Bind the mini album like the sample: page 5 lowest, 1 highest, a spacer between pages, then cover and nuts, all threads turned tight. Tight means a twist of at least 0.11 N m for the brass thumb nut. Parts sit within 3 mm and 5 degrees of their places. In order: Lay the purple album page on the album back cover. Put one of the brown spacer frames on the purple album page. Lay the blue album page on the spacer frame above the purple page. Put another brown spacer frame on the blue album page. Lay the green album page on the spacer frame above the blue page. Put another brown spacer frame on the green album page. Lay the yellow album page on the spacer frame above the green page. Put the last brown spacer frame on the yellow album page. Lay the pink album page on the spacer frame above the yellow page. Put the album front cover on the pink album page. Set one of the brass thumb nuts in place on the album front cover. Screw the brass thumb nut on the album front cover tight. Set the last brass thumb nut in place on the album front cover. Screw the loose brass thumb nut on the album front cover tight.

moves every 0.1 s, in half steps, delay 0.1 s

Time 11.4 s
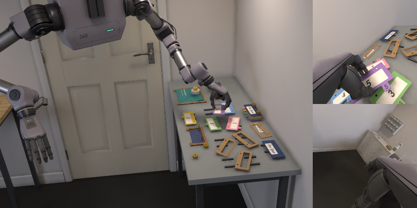C526 R379671515500600500553500415096t515488623i526605624m505606625r484606622l460602603e297602577 L565705643498599489402500519041t514482625i523428626m505425625r488458556l472460551e499619711

L462500431506486500500
L455500415508482499500
L453500414510482499500
L455500413510482499500
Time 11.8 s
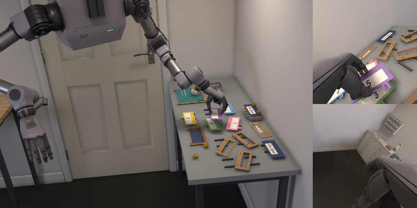C526 R378671515500600500553500415096t515488623i526605624m505606625r484606622l460602603e297602577 L558706630499600493400500509041t514482625i523428626m505425625r488458556l472460551e487634699

L460500425508484499500
L469500442506488500500
L479500462504492500500
L491500483
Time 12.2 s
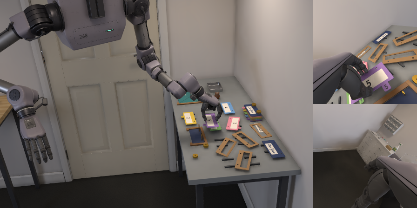C526 R378671515500600500553500415096t515488623i526605624m505606625r484606622l460602603e297602577 L549705614500600499400500498041t514482625i523428626m505425625r488458556l472460551e473647678

hold
hold
hold
hold
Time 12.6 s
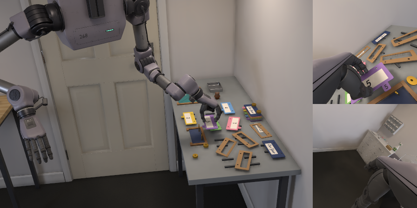C526 R378671515500600500553500415096t515488623i526605624m505606625r484606622l460602603e297602577 L548705612500600500400500496041t514482625i523428626m505425625r488458556l472460551e471648675

L484502499
L466506497500498500500
L445510493
L439510491500498500500
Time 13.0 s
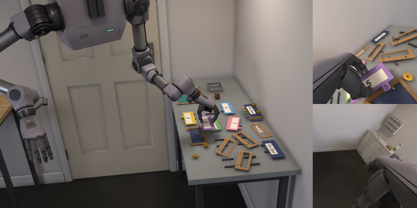C526 R378671515500600500553500415096t515488623i526605624m505606625r484606622l460602603e297602577 L544706612500600500400500496041t514482625i523428626m505425625r488458556l472460551e468648674

L439512491500498500500
L447516492
L467520495500498502500
L486520497
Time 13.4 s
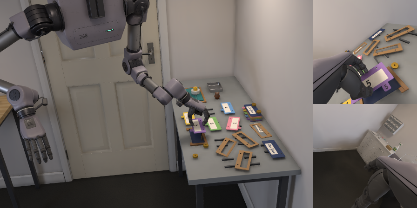C526 R378671515500600500553500415096t515488623i526605624m505606625r484606622l460602603e297602577 L532709610500600500400500494041t514482625i523428626m505425625r488458556l472460551e455648671

L498516500
L500512500
L500510500
L500508500
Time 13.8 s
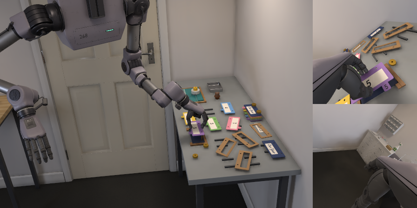C526 R378671515500600500553500415096t515488623i526605624m505606625r484606622l460602603e297602577 L531712610500600500400500494041t514482625i523428626m505425625r488458556l472460551e454648670

hold
L500502500
hold
hold
L500512500
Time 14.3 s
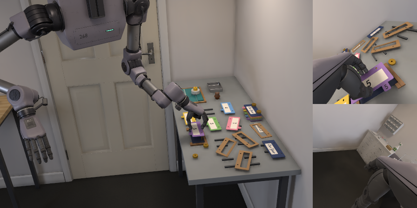C526 R378671515500600500553500415096t515488623i526605624m505606625r484606622l460602603e297602577 L531713610500600500400500494041t514482625i523428626m505425625r488458556l472460551e454648670

L500526500
L500534500
L500534498
L500526500
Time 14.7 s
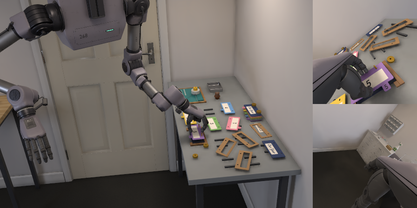C526 R378671515500600500553500415096t515488623i526605624m505606625r484606622l460602603e297602577 L531718610500600500400500494041t514482625i523428626m505425625r488458556l472460551e455649669

L500518500
L502510500
L502508500r500499500l500499500
Lt502487498i500504499m500506498r500500502l500500501
